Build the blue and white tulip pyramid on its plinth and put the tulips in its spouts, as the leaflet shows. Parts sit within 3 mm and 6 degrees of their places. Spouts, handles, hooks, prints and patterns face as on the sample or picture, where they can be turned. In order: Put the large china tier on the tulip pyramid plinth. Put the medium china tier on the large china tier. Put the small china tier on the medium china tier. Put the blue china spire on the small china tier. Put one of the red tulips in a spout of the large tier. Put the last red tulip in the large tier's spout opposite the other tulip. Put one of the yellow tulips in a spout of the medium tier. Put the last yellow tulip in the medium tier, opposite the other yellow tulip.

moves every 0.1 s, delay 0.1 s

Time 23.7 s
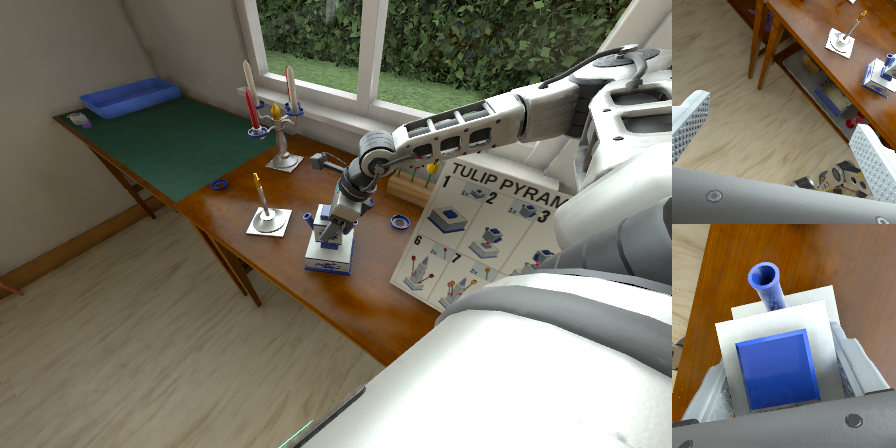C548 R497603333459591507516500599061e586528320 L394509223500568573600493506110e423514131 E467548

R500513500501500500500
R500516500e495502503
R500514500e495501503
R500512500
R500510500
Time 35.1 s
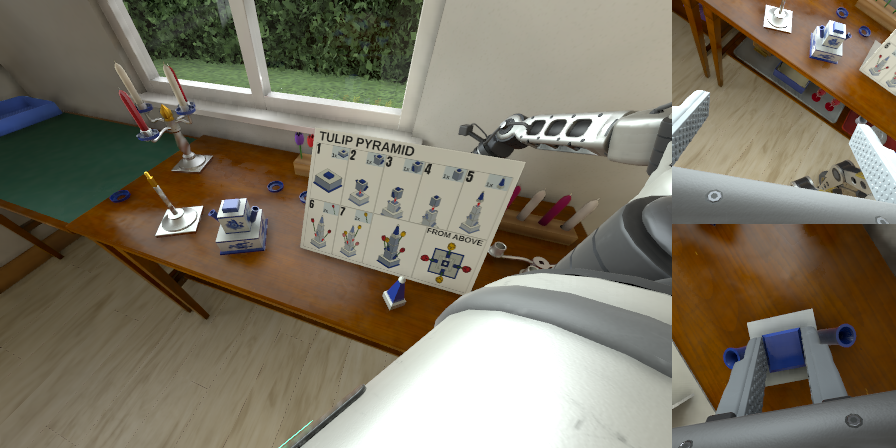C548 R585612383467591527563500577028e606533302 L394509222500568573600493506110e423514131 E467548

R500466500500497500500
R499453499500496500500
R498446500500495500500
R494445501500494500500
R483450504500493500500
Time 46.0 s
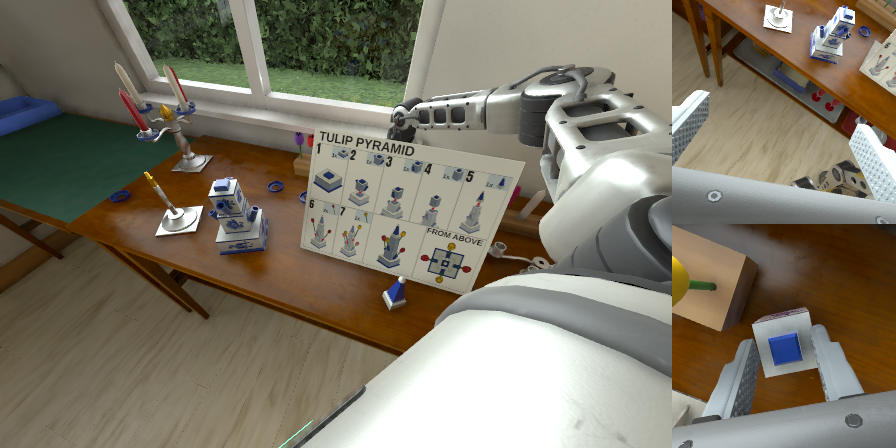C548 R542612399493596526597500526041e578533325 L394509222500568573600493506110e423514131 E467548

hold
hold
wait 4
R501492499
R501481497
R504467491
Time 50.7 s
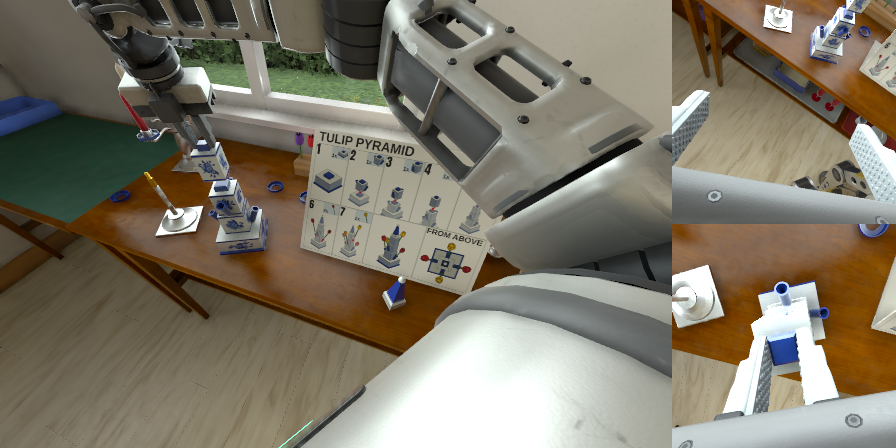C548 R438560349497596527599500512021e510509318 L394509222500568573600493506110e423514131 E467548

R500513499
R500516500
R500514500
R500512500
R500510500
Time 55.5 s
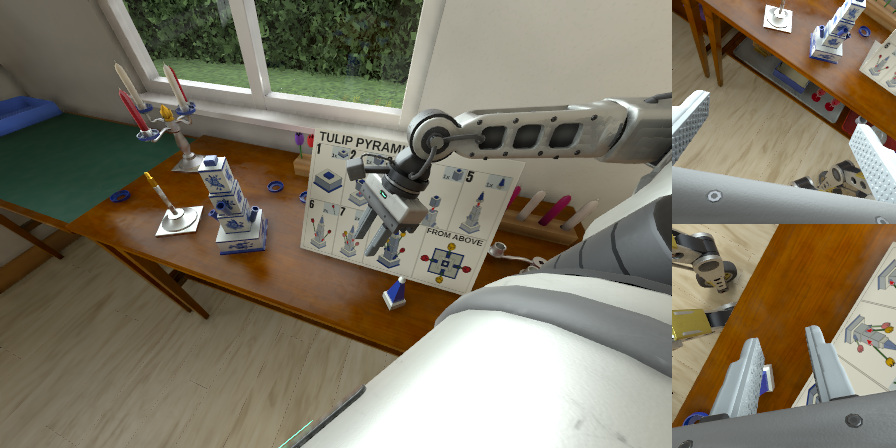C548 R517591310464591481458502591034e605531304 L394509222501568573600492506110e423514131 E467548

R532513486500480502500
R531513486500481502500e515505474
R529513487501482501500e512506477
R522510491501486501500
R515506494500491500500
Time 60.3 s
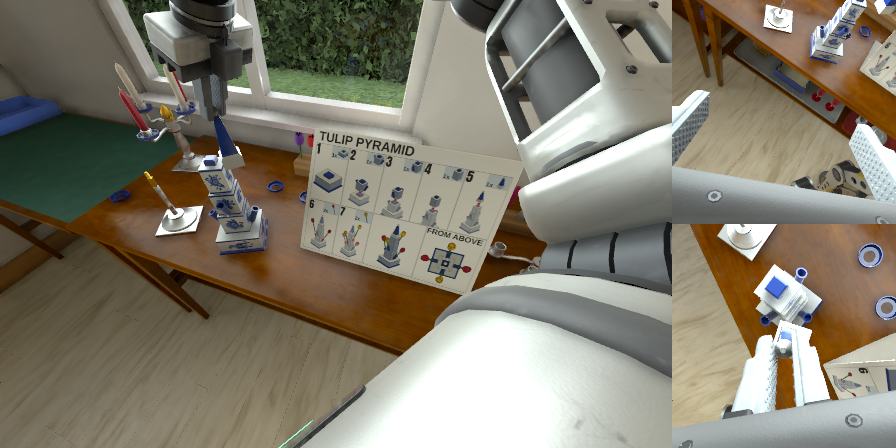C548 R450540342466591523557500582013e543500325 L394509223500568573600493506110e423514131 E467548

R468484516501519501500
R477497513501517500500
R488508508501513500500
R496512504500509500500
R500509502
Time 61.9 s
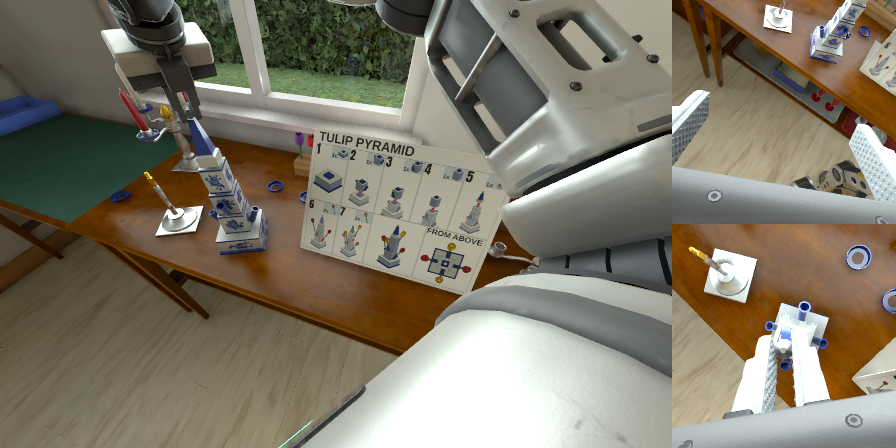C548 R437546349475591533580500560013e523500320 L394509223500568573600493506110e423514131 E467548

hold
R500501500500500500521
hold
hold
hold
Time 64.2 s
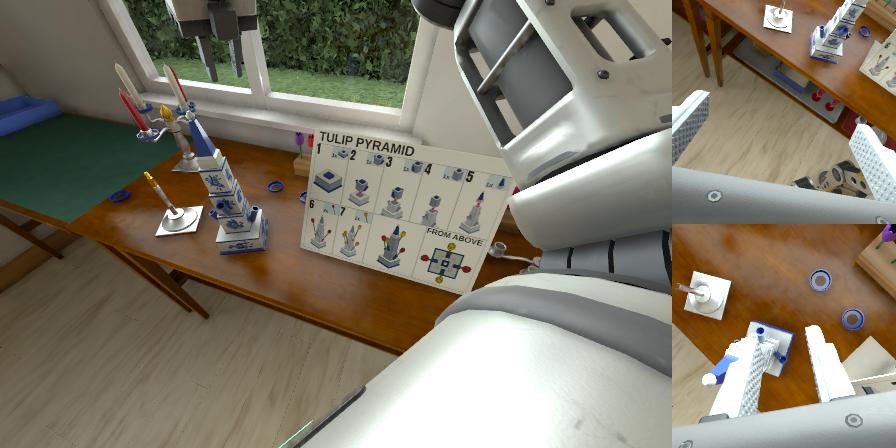C548 R452535367474591534580500560034e532499323 L394509222500568573600493506110e423514131 E467548

B502500505
B506500518
R499500500 B512500536
L499501500 B518501552
R498500500 L499501499 B522501561
L499500499 B522501562
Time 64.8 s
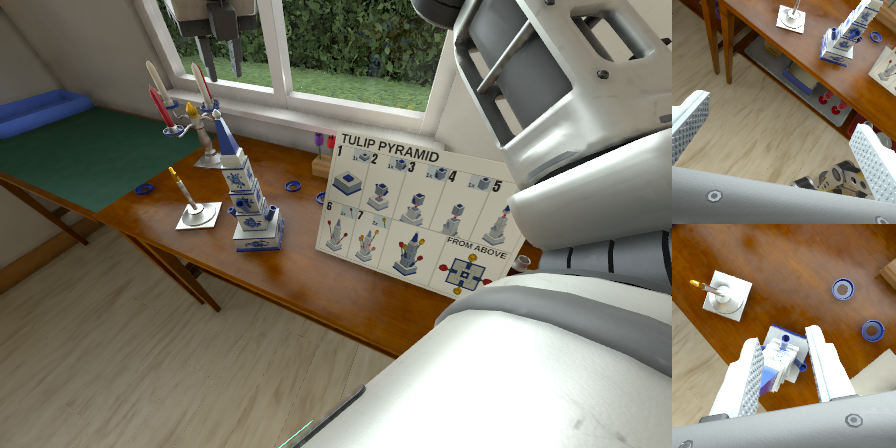C548 R451535366474591534580500560034e531499323 L394509222500568573600493506110e423514131 E467548

R499500499 B520501556
B515501544
R501500500 B509501526
L501500500
R503499501 L501500501
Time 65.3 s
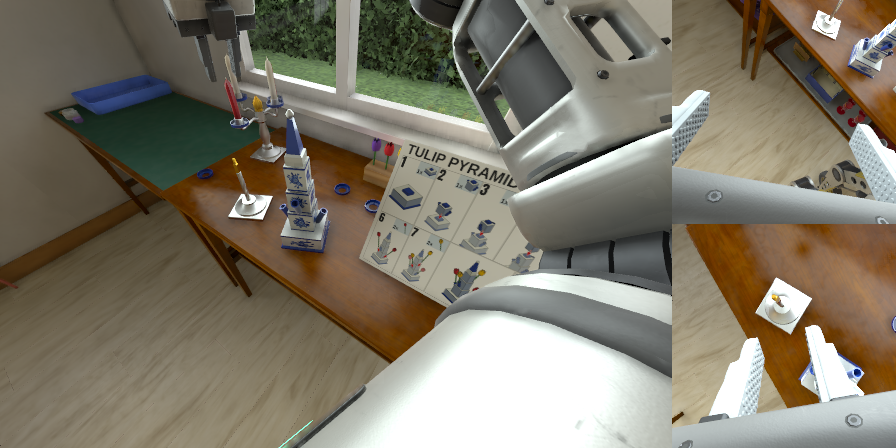C548 R451535366475591533580500560034e532499322 L394509222501568573600492506110e423514131 E467548

hold
hold
hold
hold
hold
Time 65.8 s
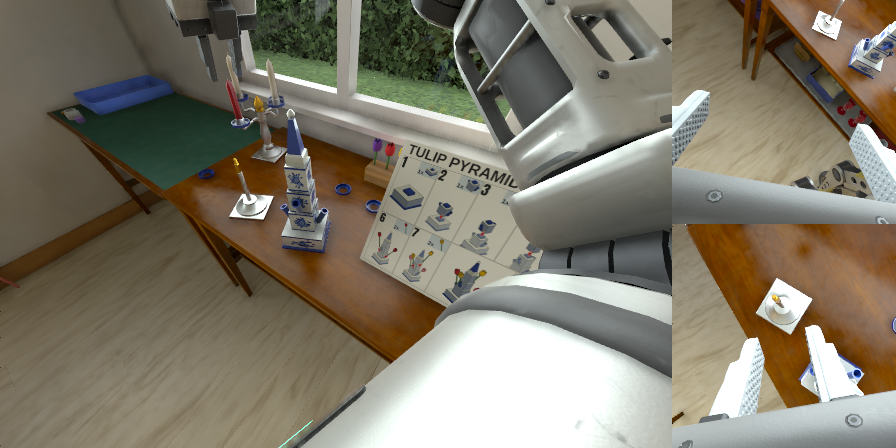C548 R452534367475591534580500560034e532499323 L394509222500568573600493506110e423514131 E467548

R507504503500500500511
R516509507
R529516514500499500500
R539522519
R545526521500498500500
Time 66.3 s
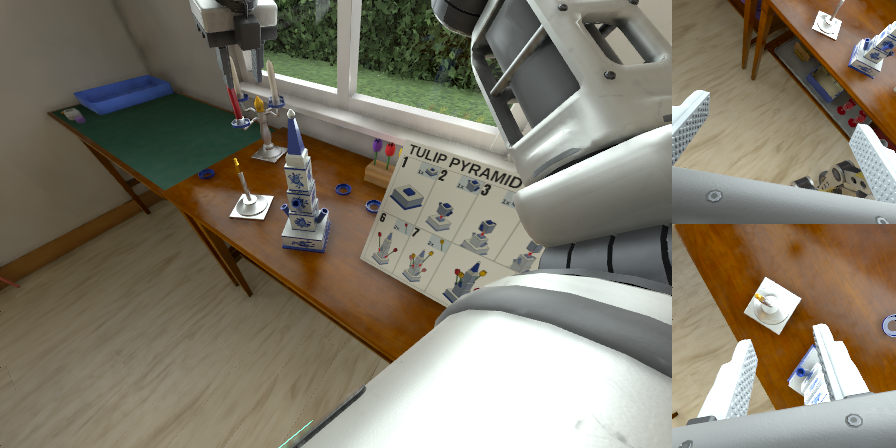C548 R460539371474591533579500561045e538501325 L394509222501568573600492506110e423514131 E467548

R546526521
R546526521500499500500
R546526521500499500500
R546526521500498500500
R546526522
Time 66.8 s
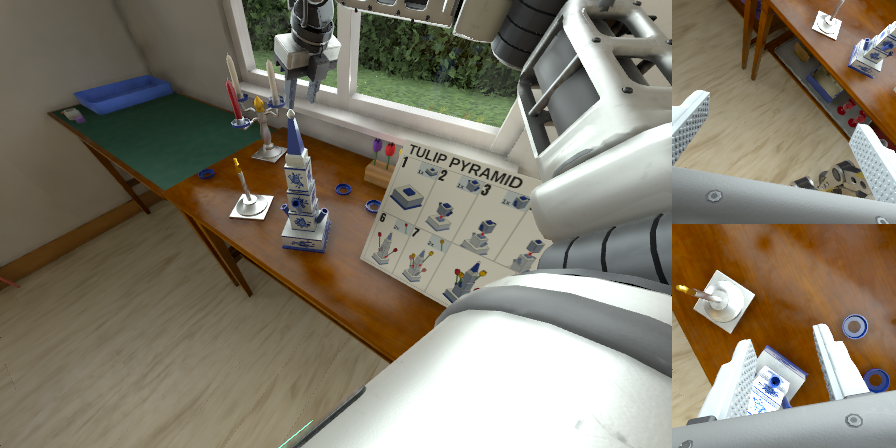C548 R485553382473591533578500563045e560510327 L394509222501568573600492506110e423514131 E467548

R546526521500499500500e529512495
R546526521500499500500e527513494
R546525522500498500500e524515494
R546526522e520516495
R546526521500499500500e517513495
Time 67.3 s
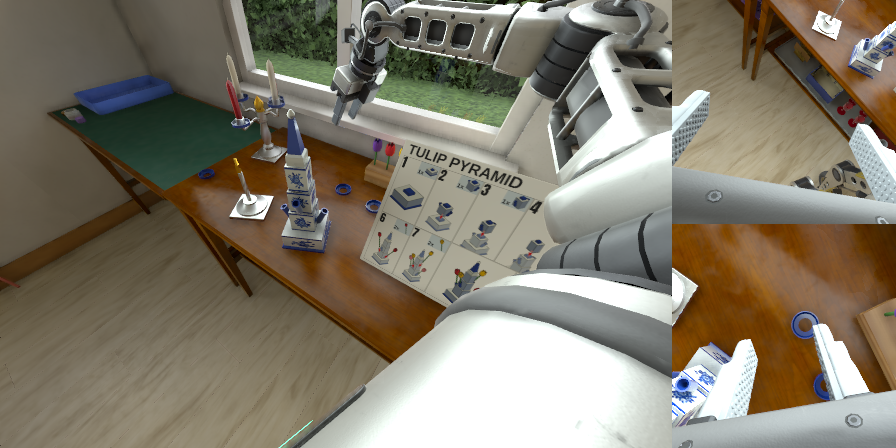C548 R510567393472591532576500565045e575518325 L394509222501568573600492506110e423514131 E467548

R546526521500499500500
R546526521500499500500
R546526521500499500500
R545526521501498499500
R542524520
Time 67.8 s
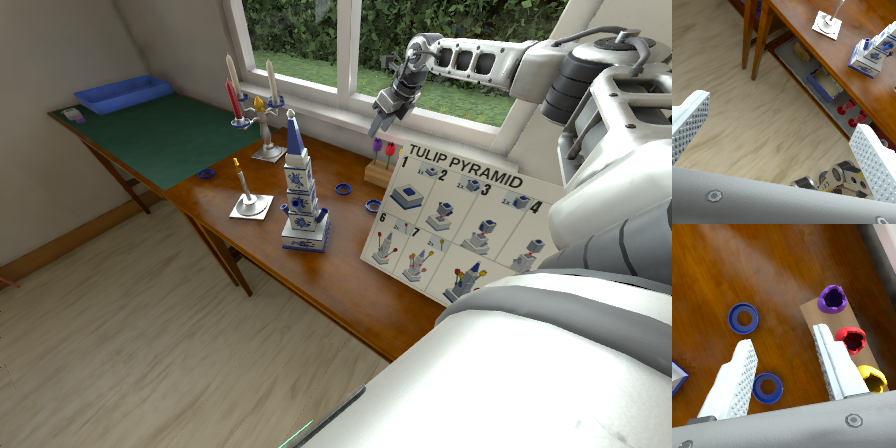C548 R534581404471591531574501567045e582525323 L394509222500568573600493506110e423514131 E467548

R532518515500499500500
R521511510
R510506505
hold
hold
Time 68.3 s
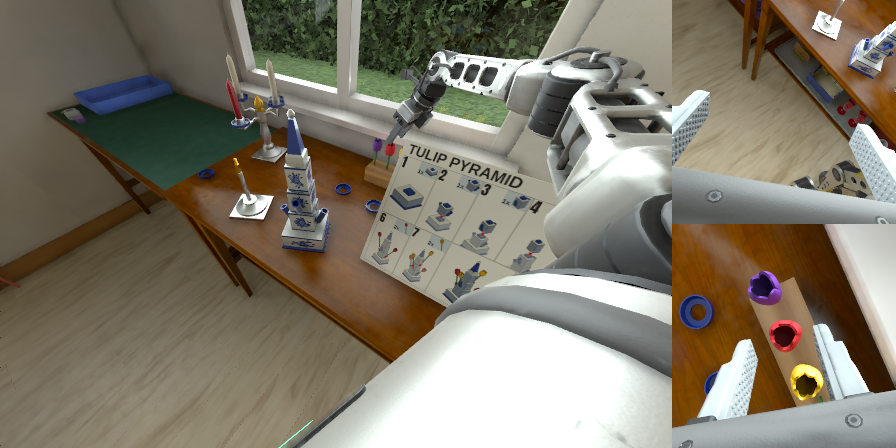C548 R547589410471591531573501568045e580530324 L394509222500568573600493506110e423514131 E467548

hold
R499507501
R497515502
R495526504500500499500
R495532505
R496526504
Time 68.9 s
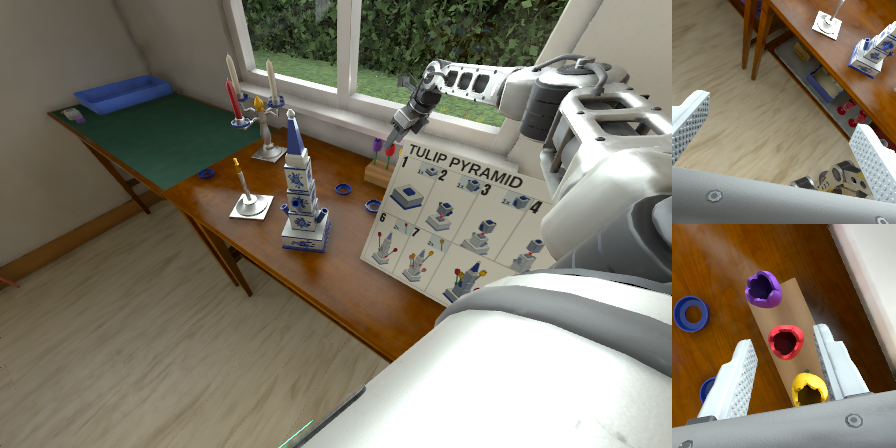C548 R546594411471591531573500568045e578533325 L394509222500568573600493506110e423514131 E467548

R498515503
R499506501
hold
hold
R501499500500500500470
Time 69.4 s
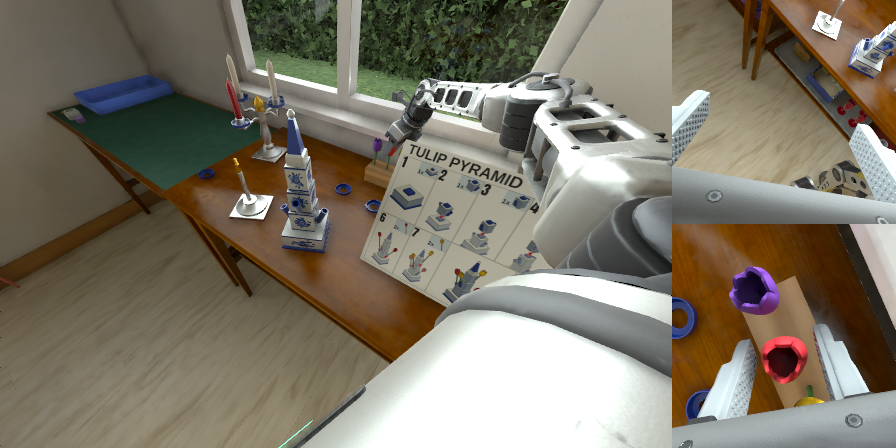C548 R544602412472591531573500568045e574536326 L394509222500568573600493506110e423514131 E467548

hold
R500500500
hold
hold
hold
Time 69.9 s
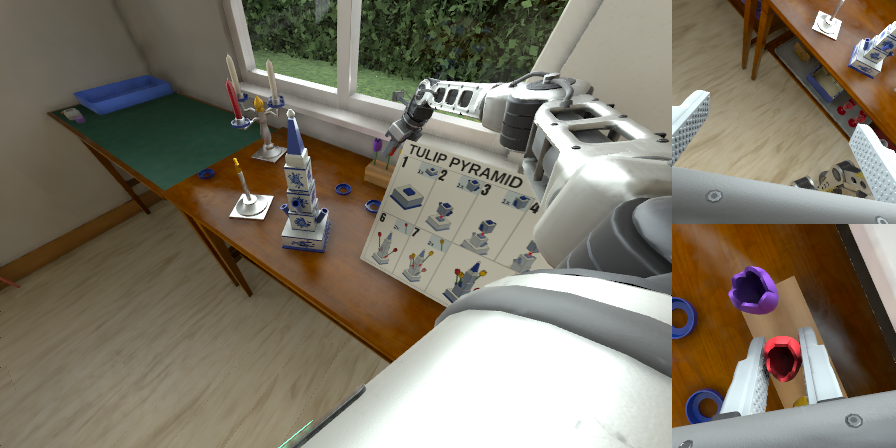C548 R545602412472591531573500568023e574536326 L394509222500568573600493506110e423514131 E467548

hold
R500492500
R500481500500500500492
R500466500
R500456500
R497459500500502499500
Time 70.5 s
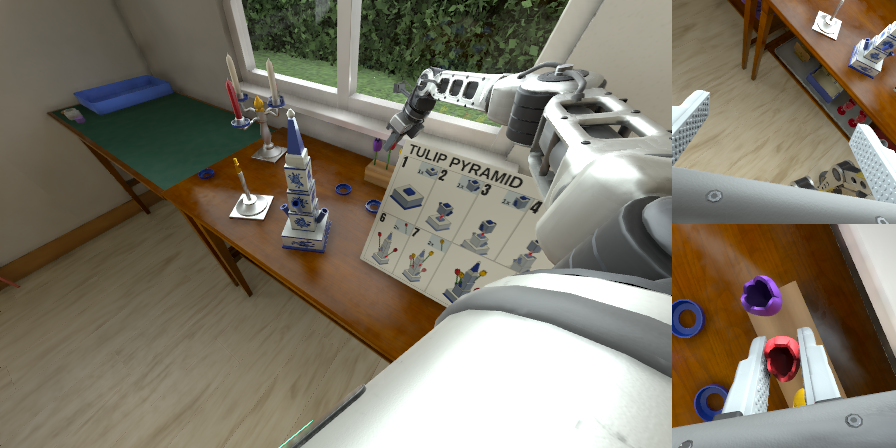C548 R544595412472591531573500568022e576533326 L394509222500568573600493506110e423514131 E467548

R491470499501503498500
R477484497501504497500e495485502
R463494496500505496500e485487505
R451498495500506495500e476491508
R447499494501507495500
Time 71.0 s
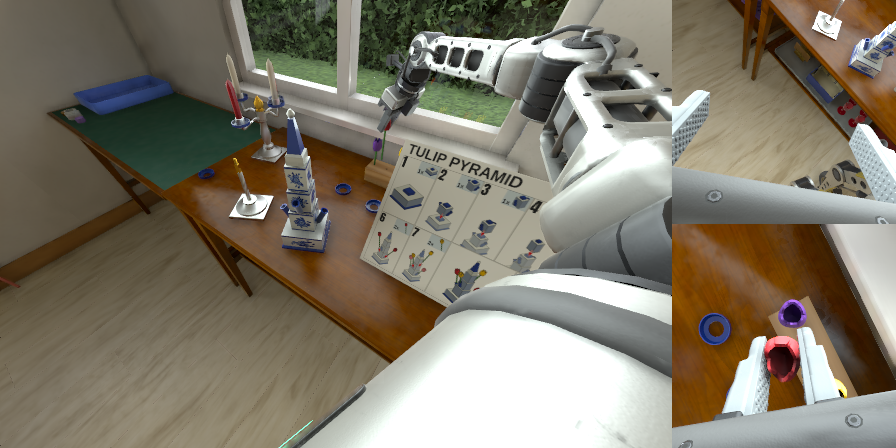C548 R535581411477592533577496564022e574525326 L394509222500568573600493506110e423514131 E467548

R446498493501507495500
R446497493501507495500
R446498491501507495500
R447498488501507495500
R448498484501507495500
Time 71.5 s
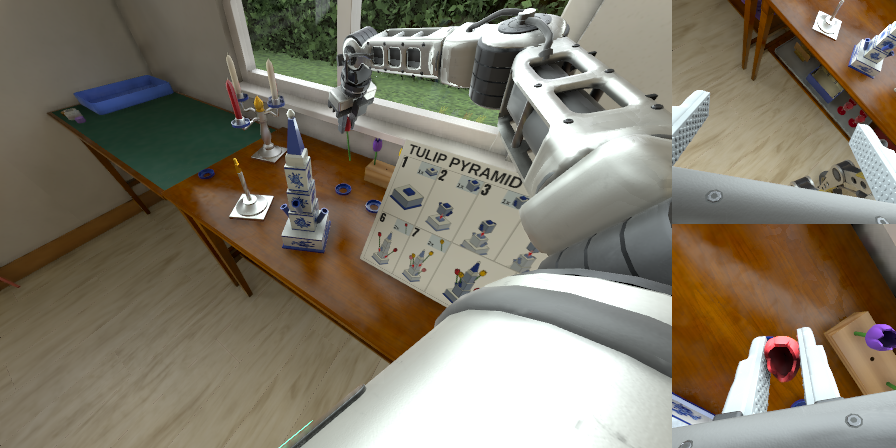C548 R507580408491593537584487553022e556521330 L394509222500568573600493506110e423514131 E467548

R449498481501508495500
R451498477501508495500
R453498473500507495500
R455497470500507495500
R457497467501507495500
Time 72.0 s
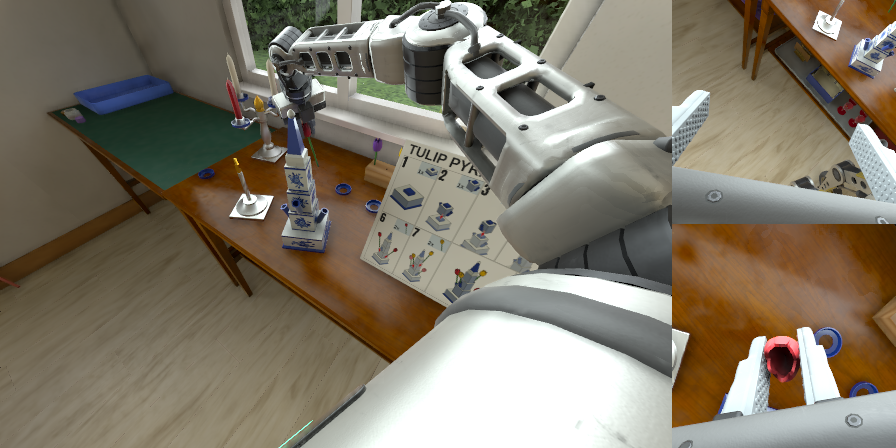C548 R480579397505592538589478541022e532520329 L394509222500568573600493506110e423514131 E467548

R459498464501507495500
R460498463500507495500
R463498460500507495500
R469497456501507495500
R484497452501508494500e482490487
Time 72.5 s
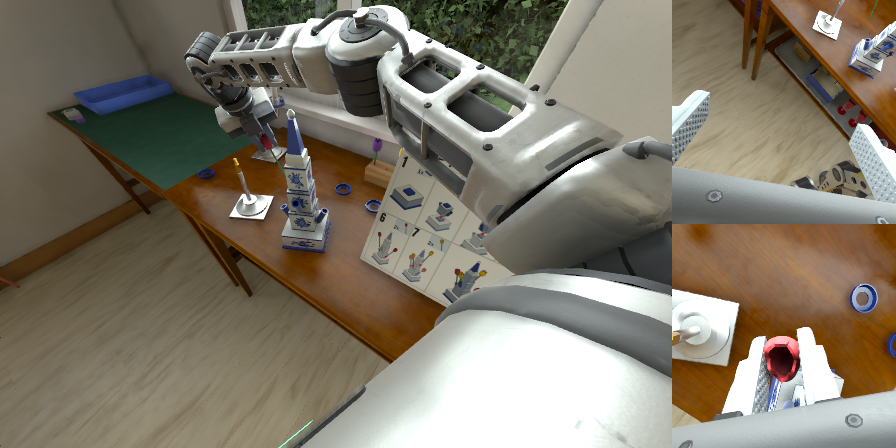C548 R458577377518591538591470529022e510520321 L394509222500568573600493506110e423514131 E467548

R498498452501508494500e495485494
R507499463500506496500e504485500
R509500476499504497500e507491502
R507500489
hold
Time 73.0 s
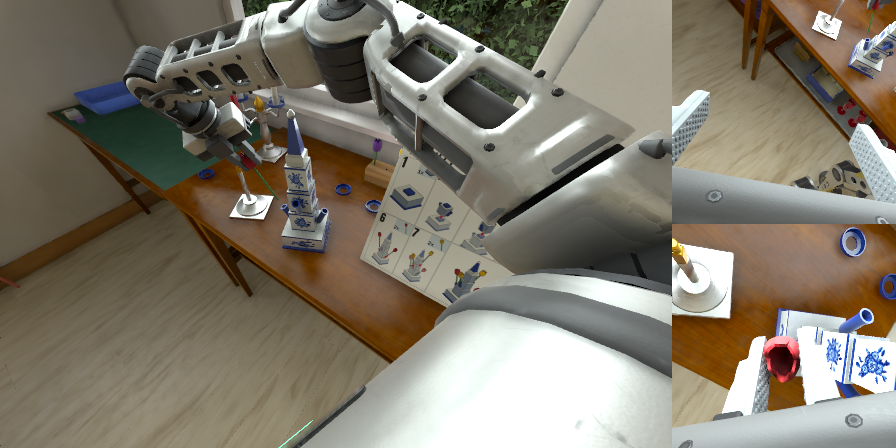C548 R456576357530588536591461518022e507514318 L394509222501568573600492506110e423514131 E467548

hold
hold
R502506500
R505513499
R507517499501500500500
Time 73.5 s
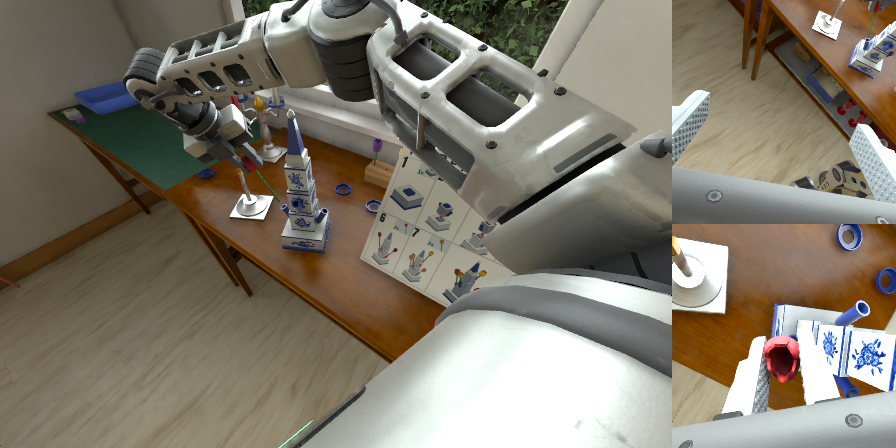C548 R457577356531588536590461517022e508514318 L394509222500568573600493506110e423514131 E467548

R508518499
R508518499
R508518499
R507517499
R506514499
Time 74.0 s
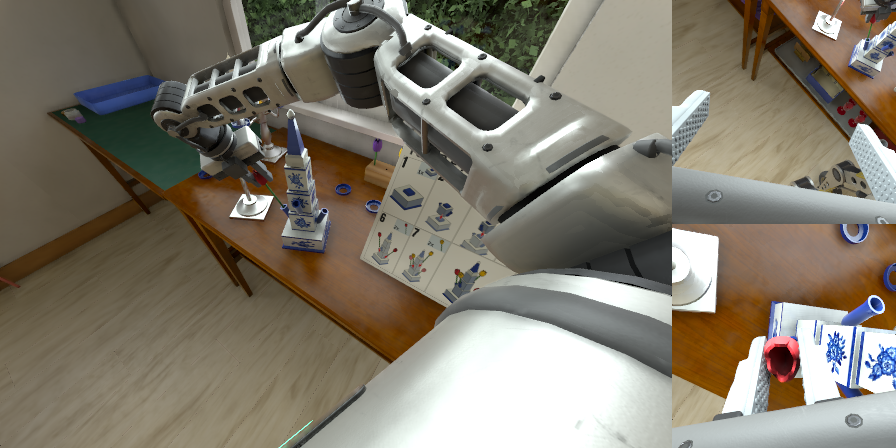C548 R461587355531588536590461517022e511517321 L394509222500568573600493506110e423514131 E467548

R503507499
R501502500
hold
hold
R500500500500500500523
hold
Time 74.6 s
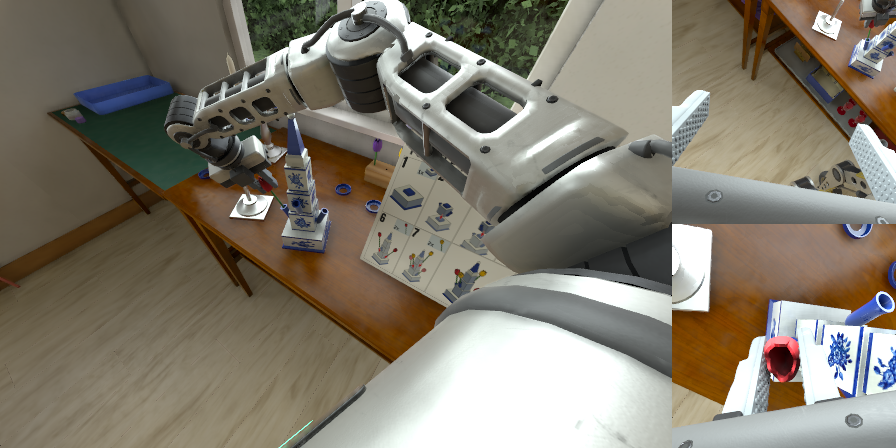C548 R462591355531588536590461517022e512519322 L394509222500568573600493506110e423514131 E467548

hold
hold
hold
hold
R497493499
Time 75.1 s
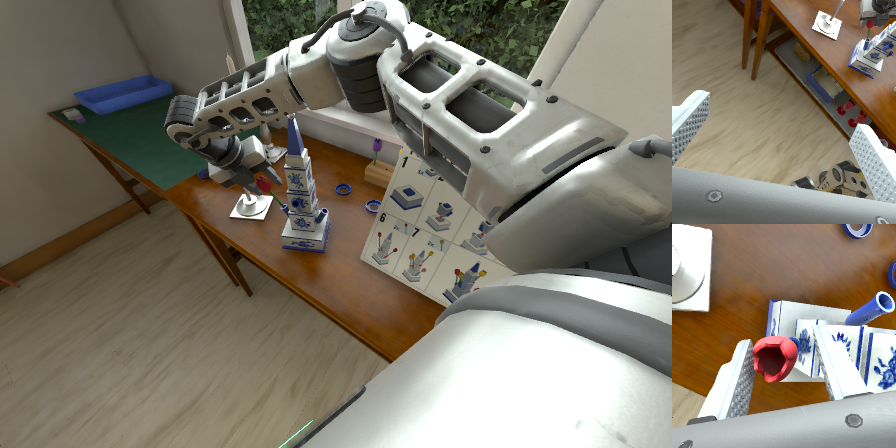C548 R462591355531588536590461517045e512519322 L394509222500568573600493506110e423514131 E467548

R494483499
R491468502500499501500
R489457507499498503500
R489450512499497503500
R489449514500497503500
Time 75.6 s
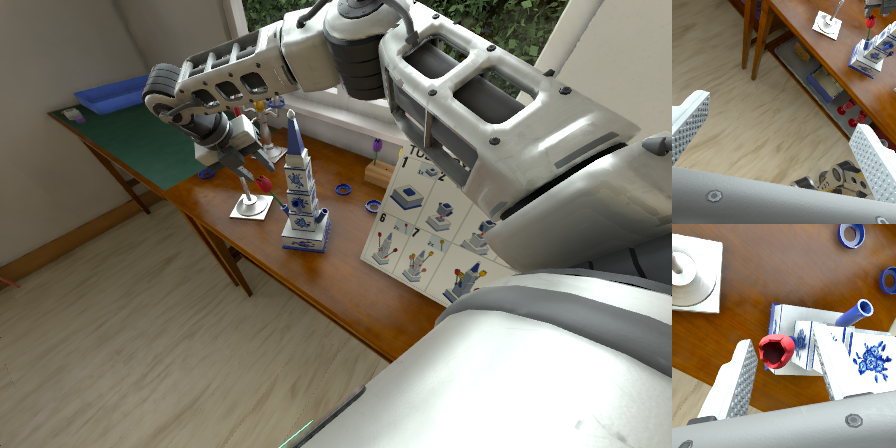C548 R459578356529589536591463519045e512514320 L394509222500568573600493506110e423514131 E467548

R490448515500497503500
R493449516499497504500
R503455521499496505500
R514464525499495505500
R528479528500496505500
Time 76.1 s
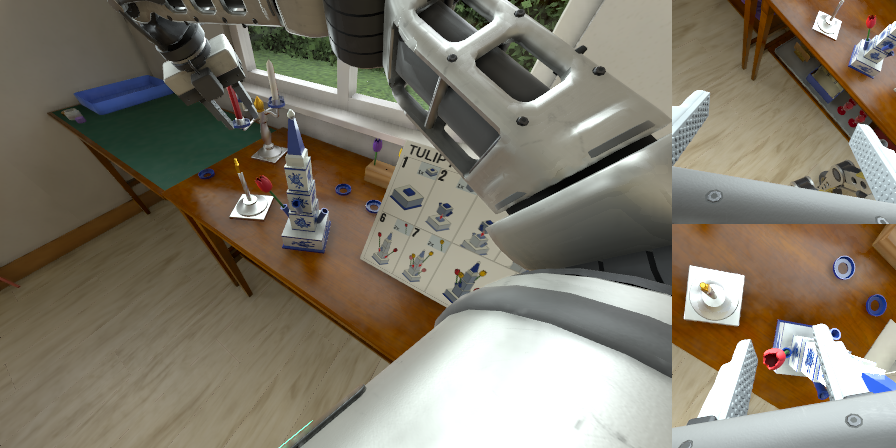C548 R456552365520591537592469525045e511505317 L394509222500568573600492506110e423514131 E467548

R538495528500496505500
R544509527499496504500
R545516525499497503500
R545520523500497503500e548505511
R546520521500497503500
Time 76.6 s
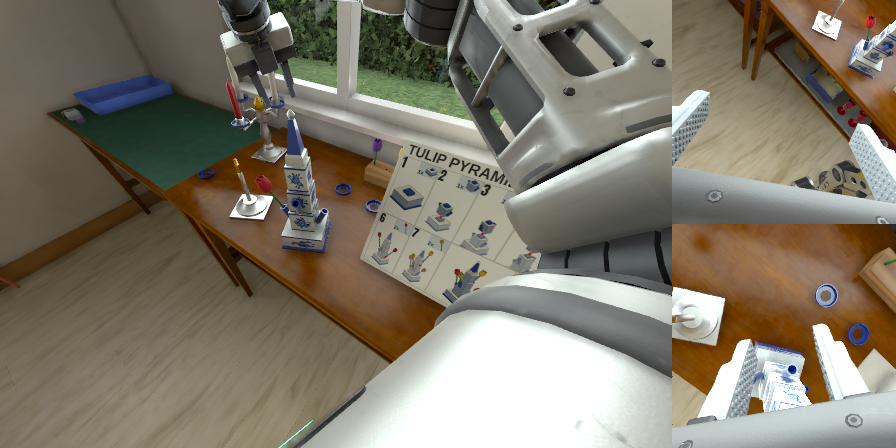C548 R475550379510592537592477532045e533503325 L394509222500568573600493506110e423514131 E467548

R547519519499497503500
R547520517499497504500
R548521515499497504500
R548520513499497503500
R549519511500497503500
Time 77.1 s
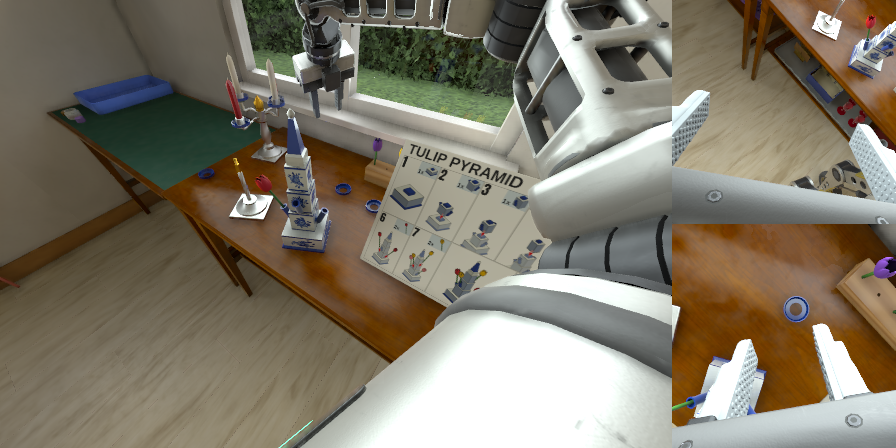C548 R500560389502593536591484537045e558508327 L394509222501568573600492506110e423514131 E467548

R549519509500497503500
R550519506499497503500
R550519504499497503500e539513486
R550519501499497504500e539514483
R550519499500497504500e537514481
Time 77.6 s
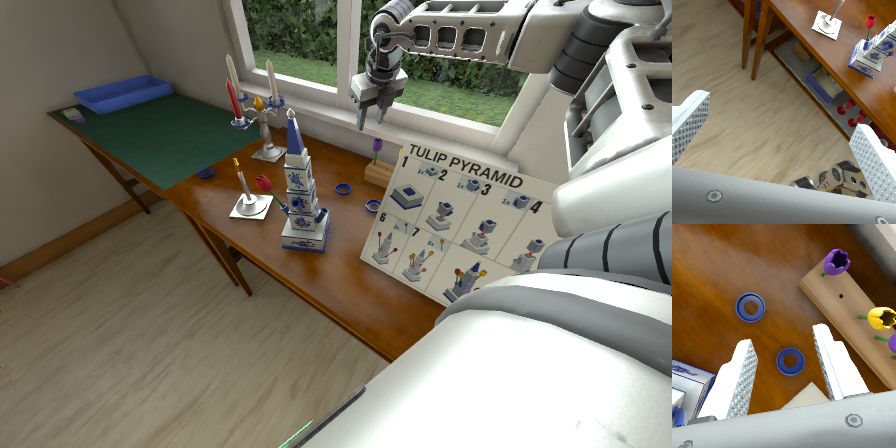C548 R527571393495594535590489543045e580516322 L394509222501568573600492506110e423514131 E467548

R551519498500497503500e534517480
R551518497499497503500
R551518496499498503500
R550518496499498503500
R549518497500497503500
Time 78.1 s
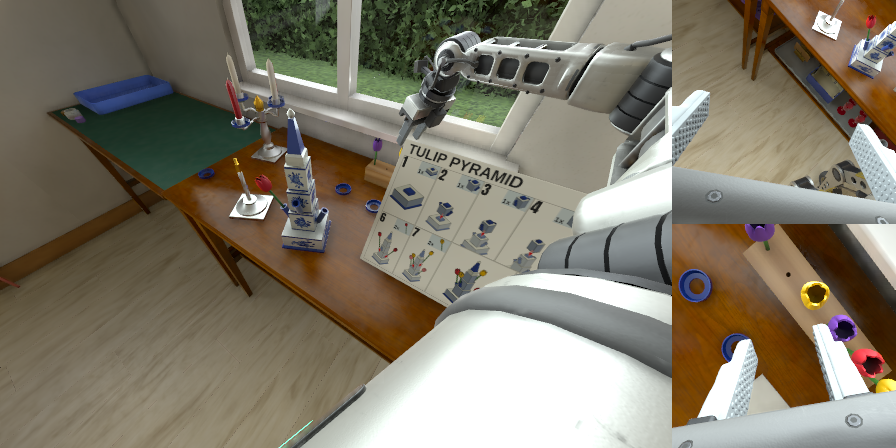C548 R554581391487593534588495548045e598525311 L394509222500568573600493506110e423514131 E467548

R546517497500497503500
R535513497499498502500
R522508498
R510504499
R504501500500500500500
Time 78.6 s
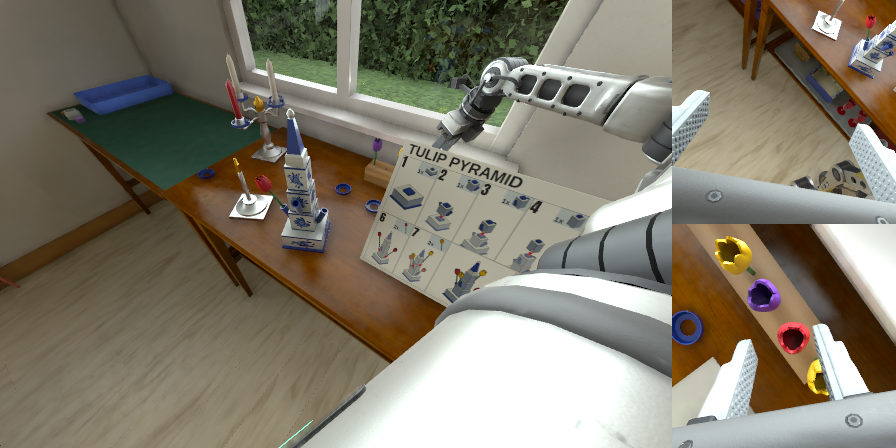C548 R574588390481593532586500551045e606530303 L394509222500568573600493506110e423514131 E467548

hold
hold
R498507501
R497516503
R497527505
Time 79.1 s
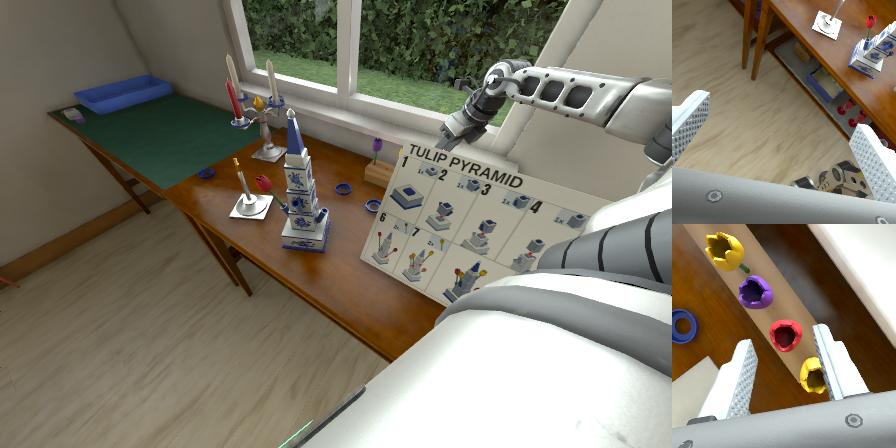C548 R575589390481593532586500551045e606530303 L394509222500568573600493506110e423514131 E467548

R497532505
R498526504
R499515502
R499506501
hold
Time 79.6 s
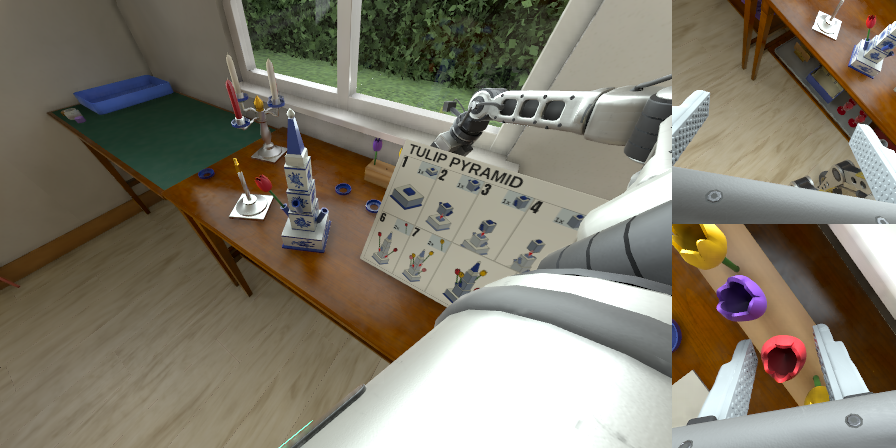C548 R574602392481593532586500551045e602531307 L394509222500568573600493506110e423514131 E467548

hold
R500499500500500500470
hold
hold
hold
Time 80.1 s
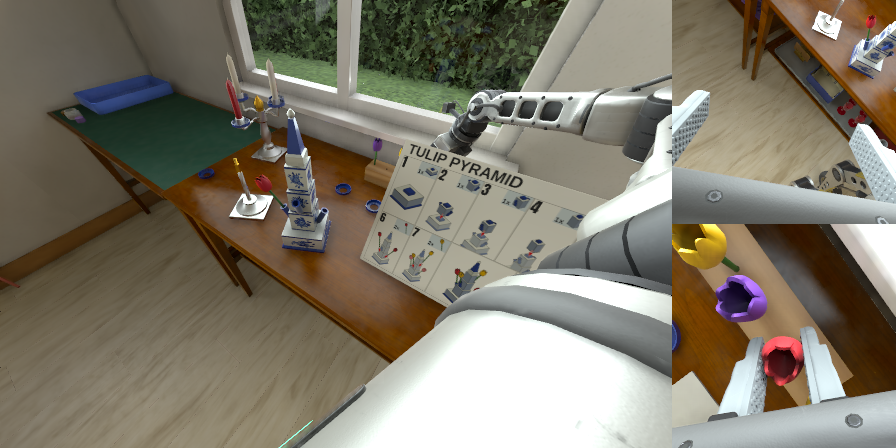C548 R574602392481593532586500551025e602531308 L394509222500568573600493506110e423514131 E467548

hold
hold
R500492500
R500481500
R500464500
R500452500500501501504
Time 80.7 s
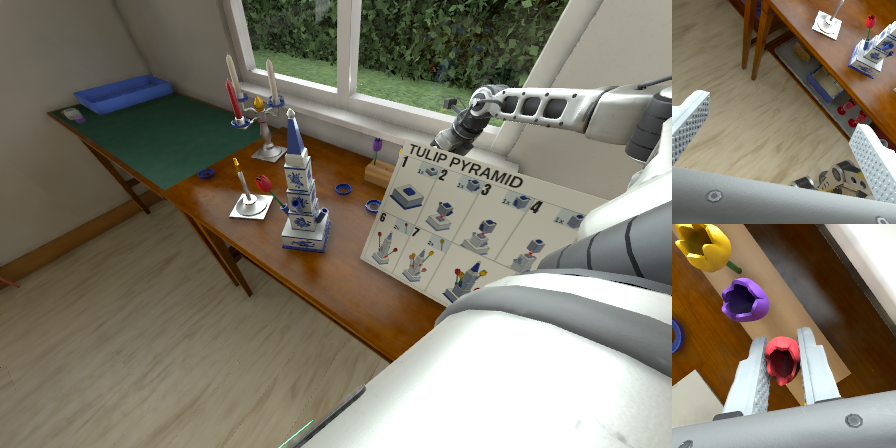C548 R574599392481593532586500551022e603530307 L394509222500568573600493506110e423514131 E467548

R497448499500504503500
R493452497499507504500
R480464490499508505500
R466477484499509506500
R456485479499509507500
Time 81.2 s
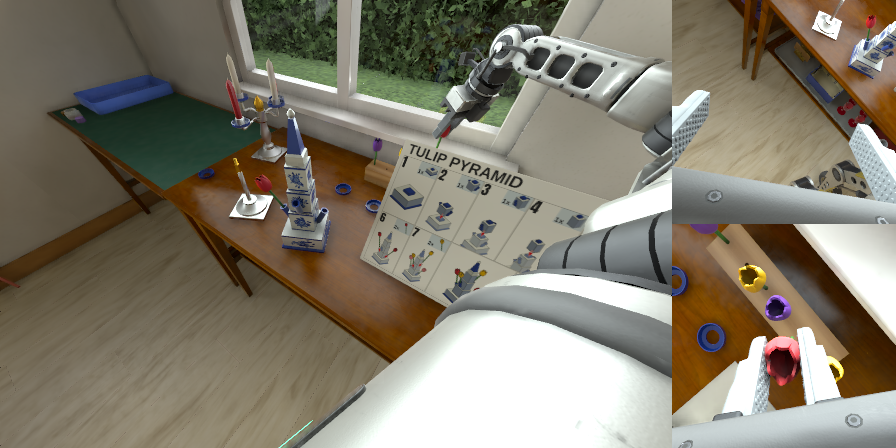C548 R570575390479592533590505544022e605529304 L394509222500568573600493506110e423514131 E467548

R450489476498509507500
R448491474498510507500
R448491474498510507500
R449490475498509507500
R449490475498509507500e490490510
